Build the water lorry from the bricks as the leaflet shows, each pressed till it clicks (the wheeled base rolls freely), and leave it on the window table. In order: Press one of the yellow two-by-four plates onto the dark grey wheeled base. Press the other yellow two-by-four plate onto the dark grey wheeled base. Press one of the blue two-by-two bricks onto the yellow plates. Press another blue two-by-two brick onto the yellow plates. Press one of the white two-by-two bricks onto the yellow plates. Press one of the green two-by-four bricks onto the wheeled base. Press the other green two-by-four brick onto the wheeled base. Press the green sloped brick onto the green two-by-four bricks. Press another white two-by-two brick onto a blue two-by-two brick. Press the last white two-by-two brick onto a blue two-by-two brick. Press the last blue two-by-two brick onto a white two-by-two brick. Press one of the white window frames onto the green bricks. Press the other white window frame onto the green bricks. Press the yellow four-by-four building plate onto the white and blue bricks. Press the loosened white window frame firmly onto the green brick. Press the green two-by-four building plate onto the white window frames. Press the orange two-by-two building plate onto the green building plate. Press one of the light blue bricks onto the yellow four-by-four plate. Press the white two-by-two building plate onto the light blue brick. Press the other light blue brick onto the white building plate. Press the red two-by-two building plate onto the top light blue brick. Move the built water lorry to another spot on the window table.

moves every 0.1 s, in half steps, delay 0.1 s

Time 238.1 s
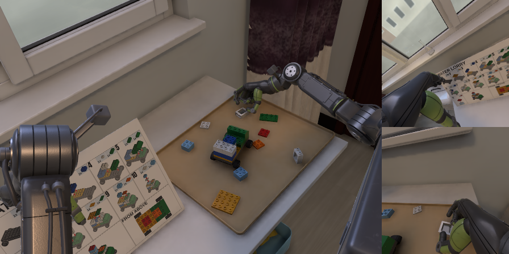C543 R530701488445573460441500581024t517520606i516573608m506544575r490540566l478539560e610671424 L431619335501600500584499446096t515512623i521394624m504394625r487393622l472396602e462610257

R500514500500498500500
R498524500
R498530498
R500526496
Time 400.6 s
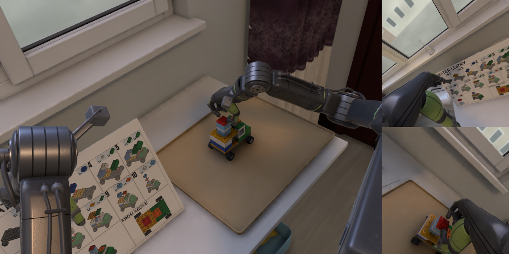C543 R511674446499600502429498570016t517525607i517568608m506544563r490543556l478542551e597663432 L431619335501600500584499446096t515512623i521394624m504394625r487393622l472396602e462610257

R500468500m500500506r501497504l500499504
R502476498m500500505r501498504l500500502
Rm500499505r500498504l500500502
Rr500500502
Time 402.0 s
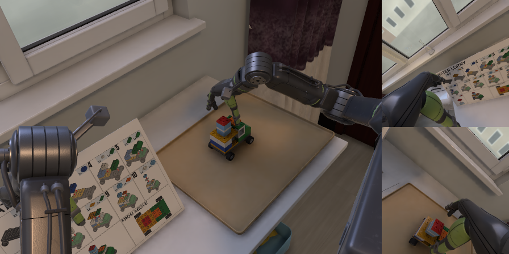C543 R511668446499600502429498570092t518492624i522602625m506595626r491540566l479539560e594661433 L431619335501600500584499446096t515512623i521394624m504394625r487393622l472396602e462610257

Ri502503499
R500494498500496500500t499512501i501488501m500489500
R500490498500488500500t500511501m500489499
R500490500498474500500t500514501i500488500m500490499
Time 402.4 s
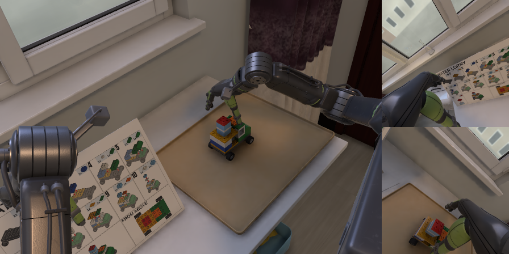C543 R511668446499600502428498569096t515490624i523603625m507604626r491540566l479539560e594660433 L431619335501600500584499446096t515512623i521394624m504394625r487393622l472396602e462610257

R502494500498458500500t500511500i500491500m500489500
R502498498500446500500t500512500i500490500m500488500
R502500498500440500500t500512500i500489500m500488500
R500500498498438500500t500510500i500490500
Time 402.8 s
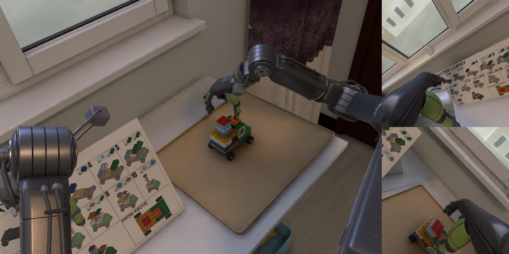C543 R511667445499600501411499545065t515507625i523587626m506587626r491540566l479539560e598658435 L431619335501600500584499446096t515512623i521394624m504394625r487393622l472396602e462610257

R500500498498436500500t500503500i500496500m500495500
R500502498500436500500t500502500i500497500m500496500
R502502500500436500500t500501500i500497500m500498500
R502500498498438500500t501513498i500491499m500494499r499500498l500501498
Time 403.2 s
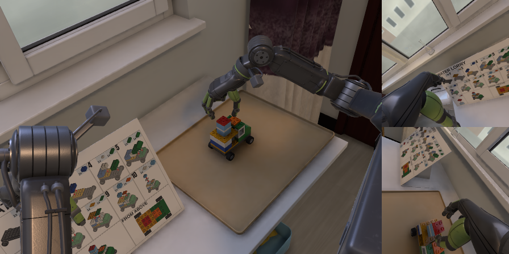C543 R511668445500600500400500499049t515514625i523578626m506579625r491540566l479539560e599656436 L431619335501600500584499446096t515512623i521394624m504394625r487393622l472396602e462610257

R500500498500438500500t500505499i500497499m500497499r499500500l500500499
R500500498500438502500t500499500i500502500m500499500
R502500498500444500500t499494501m500502501r500500501l500500501
R502504498500454500500
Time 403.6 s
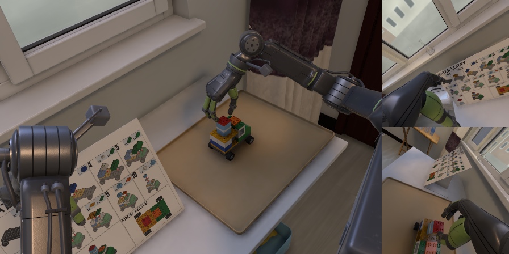C543 R510668445500600499412499453038t516521624i523574625m506575624r490540566l479539559e593653437 L431619335501600500584499446096t515512623i521394624m504394625r487393622l472396602e462610257

R502508498500470500500
R502508498500484500500
hold
hold
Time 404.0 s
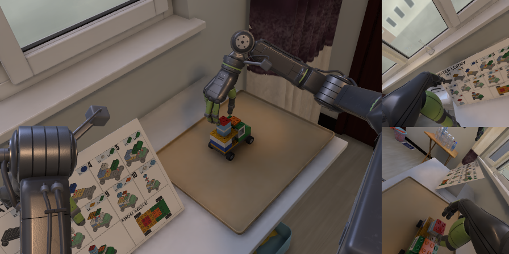C543 R511670445500600499426500432045t515517625i523577626m506577626r490540566l479539560e588652437 L431619335501600500584499446096t515512623i521394624m504394625r487393622l472396602e462610257

R502496500502500500500
hold
R502506500
R502520498
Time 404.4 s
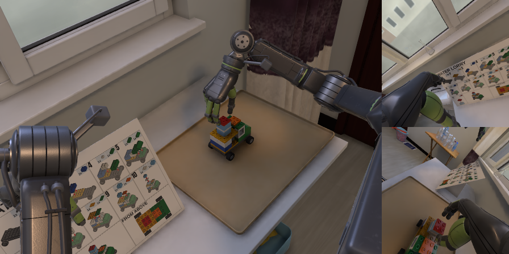C543 R511670445500600500427500432045t515517625i523577626m506577626r490540566l479539560e588652437 L431619335501600500584499446096t515512623i521394624m504394625r487393622l472396602e462610257

R502526498
R504526498
R504518500
R502506500
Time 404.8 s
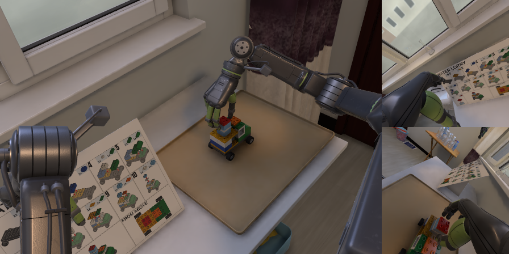C543 R511675445500600500427500432045t515517625i523577626m506577626r490540566l479539560e589654436 L431619335501600500584499446096t515512623i521394624m504394625r487393622l472396602e462610257

hold
hold
Rt500506500i500494500m500495500
hold
Rt500506500i500494500m500494500
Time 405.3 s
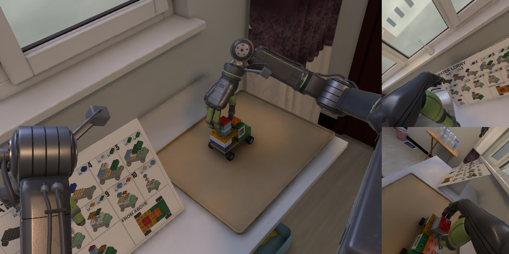C543 R511677445500600500427500432040t515519625i524574626m506574626r490540566l479539560e589654436 L431619335501600500584499446096t515512623i521394624m504394625r487393622l472396602e462610257

Rt500505500i500494500m500494500
Rt500505500i500494500m500494500
Ri500494500m500494500
Rt500506499i500496499m500497499
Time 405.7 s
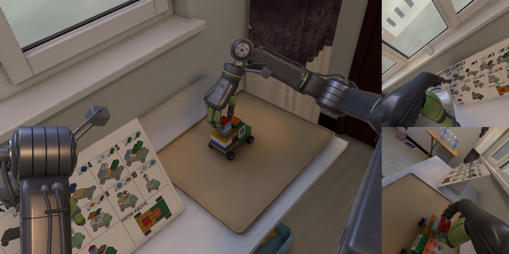C543 R511676445500600500427500432029t515524625i524568626m506568626r490540566l479539560e589654436 L431619335501600500584499446096t515512623i521394624m504394625r487393622l472396602e462610257

Rt502521494i499491497m499492496r500500498l500500498
Rt503534487i498485494m499486493r500500497l501500497
Rt504537485i498482494m499484493
Ri497481494m499482493r500500497l501501497
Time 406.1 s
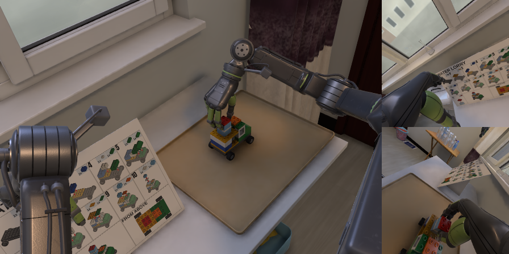C543 R511677445500600500427500432026t515526624i524567625m506567625r490540564l479539557e589654436 L431619335501600500584499446096t515512623i521394624m504394625r487393622l472396602e462610257

Rr500500497
Rl500500498
Ri498480493r500500497l500500498
R500494498
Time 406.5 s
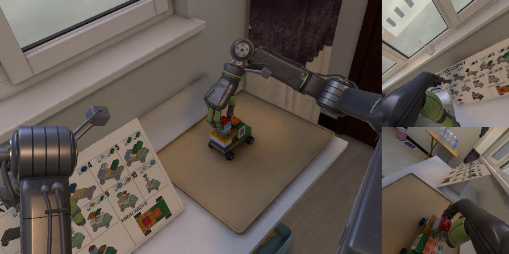C543 R511677445500600500427500432025t515526624i523567626m505567625r490540561l479540555e589654436 L431619335501600500584499446096t515512623i521394624m504394625r487393622l472396602e462610257

R500488498r500501497l500501498
R502482498
R502476500
R502480500r500501498l500501498
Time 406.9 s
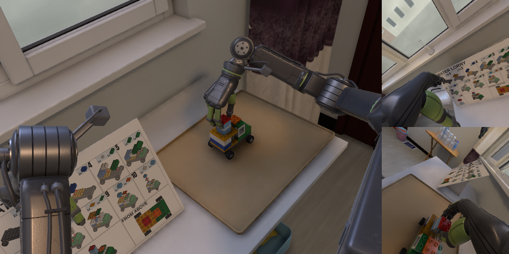C543 R511675445500600500427500432025t515526624i523567625m505567625r490541558l478541553e589654437 L431619335501600500584499446096t515512623i521394624m504394625r487393622l472396602e462610257

R502486498
hold
Rr499501499
hold
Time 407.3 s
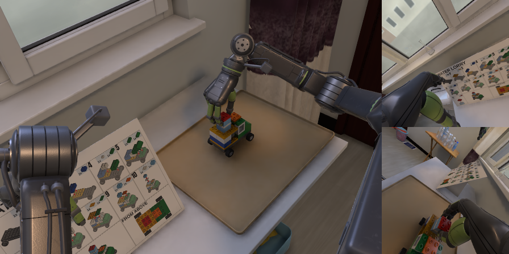C543 R511672445500600500427500432025t515526624i523567625m505567625r490542556l478542551e589653437 L431619335501600500584499446096t515512623i521394624m504394625r487393622l472396602e462610257

R502494496
R501488488
R499486472
R499486452
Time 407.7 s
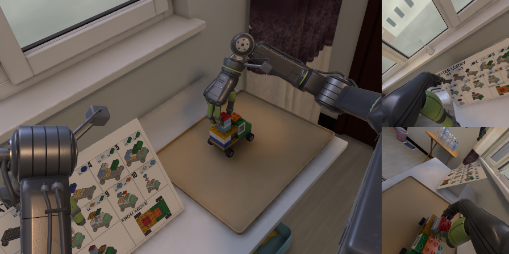C543 R511671444500600500427500432025t515526624i523567625m505567625r489542556l478542551e589653437 L431619335501600500584499446096t515512623i521394624m504394625r487393622l472396602e462610257

R497488434
R496490424
R495494418t503535485r500501500
R495494418500498500500
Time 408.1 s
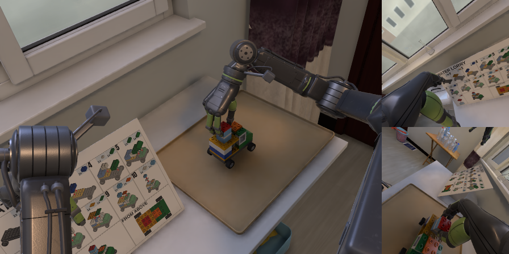C543 R510670429500600500427500432025t515526624i523567625m505567625r489542556l478542551e589656436 L431619335501600500584499446096t515512623i521394624m504394625r487393622l472396602e462610257

R495496418
R495494418500498500500
R493494418
R491496418
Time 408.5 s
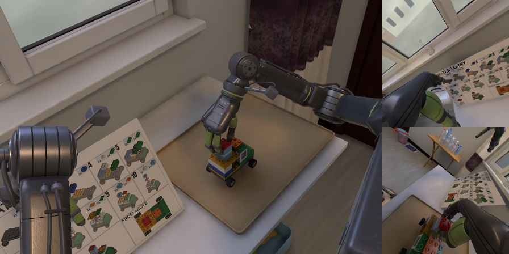C543 R508669411500600500428500431025t515526624i523567625m505567625r490543556l478542551e587659433 L431619335501600500584499446096t515512623i521394624m504394625r487393622l472396602e462610257

R487496419500498500500
R483496419
R479496422500498500500
R476496424
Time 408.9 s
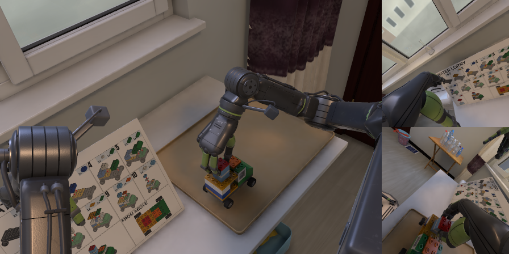C543 R504669393500600500428501430025t515526624i523567625m505567625r490543556l478542551e580662430 L431619335501600500584499446096t515512623i521394624m504394625r487393622l472396602e462610257

R472496425500498500500
R470496425
R466498427498498500500
R462498430
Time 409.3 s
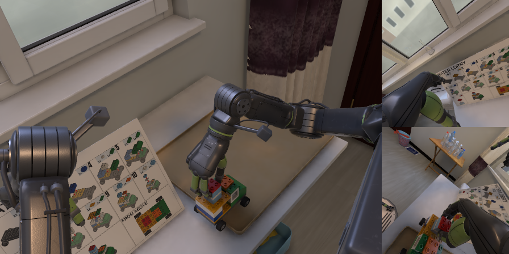C543 R497669376501600500429501429025t515526624i523567625m505567625r490543556l478542551e568663424 L431619334501600500584499446096t515512623i521394624m504394625r487393622l472396602e462610257

R460498432500498500500
R458500432
R458504432t502535485m501483492
R459508436e455484471
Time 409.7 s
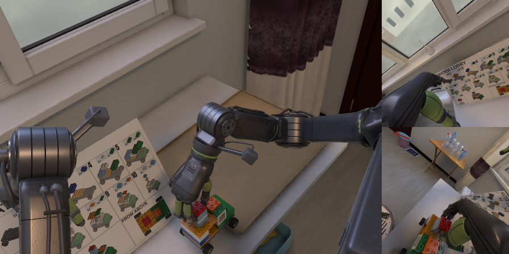C543 R488670361501600500430501428025t515526624i523567625m505567625r490543556l478542551e555663415 L431619334501600500584499446096t515512623i521394624m504394625r487393622l472396602e462610257

R466512445e465484478
R475518460
R487520477
R497518490
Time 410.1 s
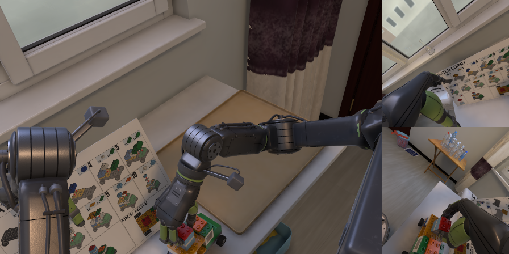C543 R480674350501600500430501428025t512526624i524566625m508567625r490543556l478542551e548661409 L430619334501600500584499446096t515512623i521394624m504394625r487393622l472396602e462610257

R502514500500498500500t506536486i498482494m498482493
R502508502
R502504500
R502504500
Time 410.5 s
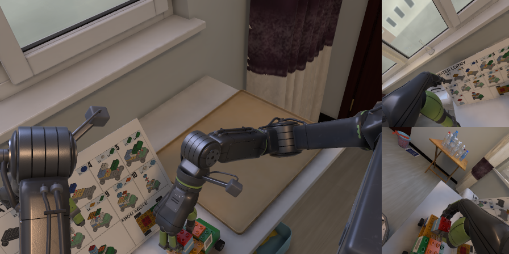C543 R480677349501600500431501428025t513526624i525565625m507567625r490543556l478542551e548663408 L431619334501600500584499446096t515512623i521394624m504394625r487393622l472396602e462610257

R504502502
R504502502t507536485
hold
hold
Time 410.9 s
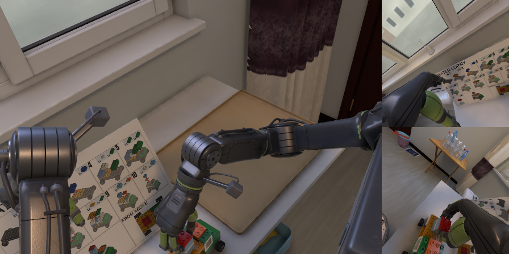C543 R480678349501600500431500428025t513526624i525565625m507567625r490543556l478542551e549663408 L431619334501600500584500446096t515512623i521394624m504394625r487393622l472396602e462610257

hold
hold
R502502502
R502504502
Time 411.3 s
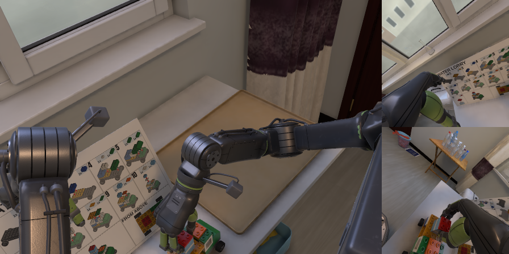C543 R480678349501600500431501428025t513526624i525565625m507567625r490543556l478542551e549663408 L431619334501600500584499446096t515512623i521394624m504394625r487393622l472396602e462610257

Rt508536485i496482493
hold
hold
hold
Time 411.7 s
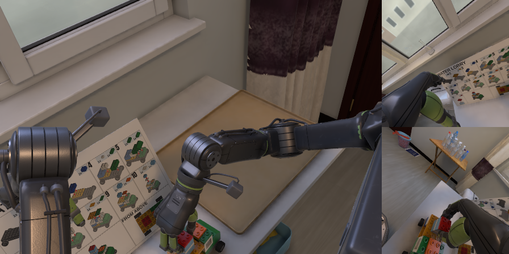C543 R480678349501600500431500428025t513526624i523565625m507567625r490543556l478542551e549663408 L431619334501600500584499446096t515512623i521394624m504394625r487393622l472396602e462610257

R502504502500502500500
hold
Rt504519495i499491498m499491497
R502500502500500500500t500499500i500499500m500499500
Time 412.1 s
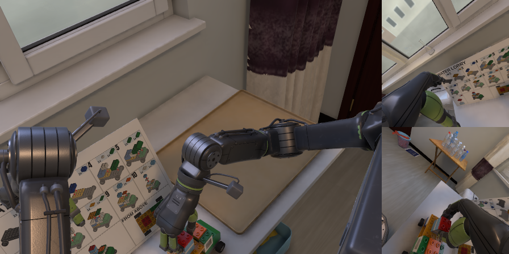C543 R480678349501600500431500428025t513526624i523566625m507567625r490543556l478542551e549663408 L431619334501600500584499446096t515512623i521394624m504394625r487393622l472396602e462610257

R500498500t500498500i500502500m500502500
Rt500496500i500504500m500504500
Rt501491500i500511500m500511500r500499502l500499501
R504498502t501486500i500516500m500515500r500500504l501497503
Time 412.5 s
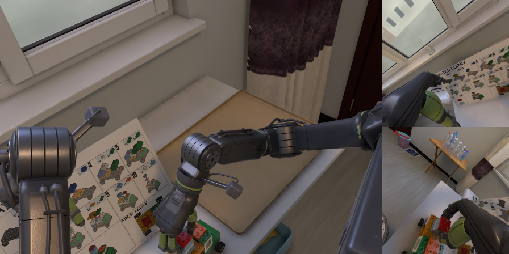C543 R480678349501600500431500428032t513522624i524569625m507570625r490543556l478542551e548663407 L430619334501600500584499446096t515512623i521394624m504394625r487393622l472396602e462610257

R504494502t501490500i500511500m500510500r500499504l500499504
R504486500t501496500i500505500m499504500r501497504l501499503
R504474502t501501500r500497504l500501504
R505462508r500498504l501499505
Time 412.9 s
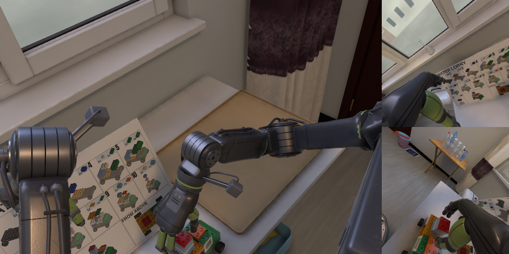C543 R480676349501600500431500428055t515511624i524581625m506582626r490540561l478540555e548663408 L431619334501600500584499446096t515512623i521394624m504394625r487393622l472396602e462610257

R513454527r500500502
R528456555r500500502
R537462576
R542472586r500501502
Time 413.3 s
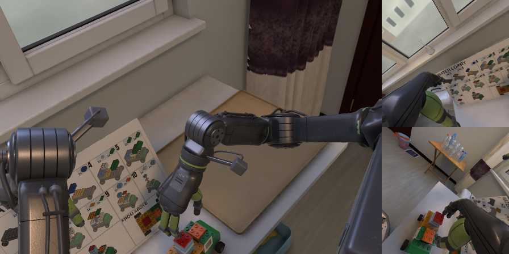C543 R484667357501600500431500428054t515513624i524581626m506581626r490539565l479539559e549659412 L430619334501600500584499446096t515512623i521394624m504394625r487393622l472396602e462610257

R542478586
R539480582
R532482567
R523486548
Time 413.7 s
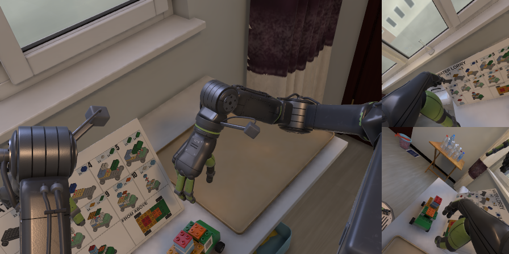C543 R492663376500600499431500428054t515513624i524581626m506581626r490540566l479539559e560657423 L431619334501600500584499446096t515512623i521394624m504394625r487393622l472396602e462610257

R513492527
R505496509
hold
hold
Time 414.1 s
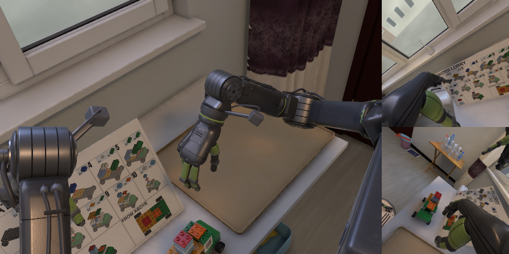C543 R494661381501600499431500428054t515513624i524581626m506581626r490540566l479539559e564656426 L431619334501600500584499446096t515512623i521394624m504394625r487393622l472396602e462610257

hold
hold
hold
hold
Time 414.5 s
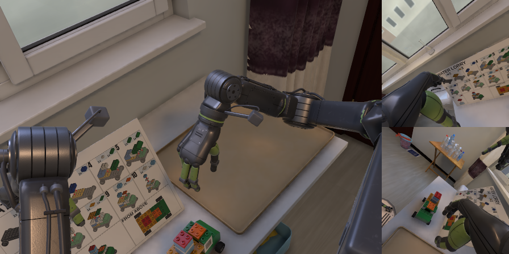C543 R494661381501600500431500428054t515513624i524581626m506581626r490540566l479539559e564656426 L431619334501600500584499446096t515512623i521394624m504394625r487393622l472396602e462610257

hold
hold
hold
hold
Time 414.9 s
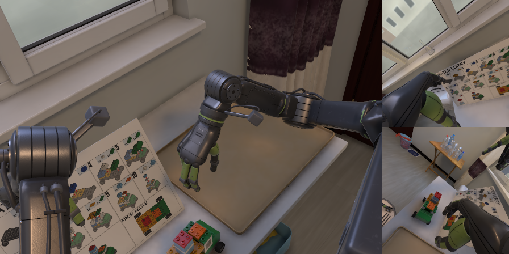C543 R494661381501600500431500428054t515513624i524581626m506581626r490540566l479539559e563656426 L431619334501600500584499446096t515512623i521394624m504394625r487393622l472396602e462610257

done
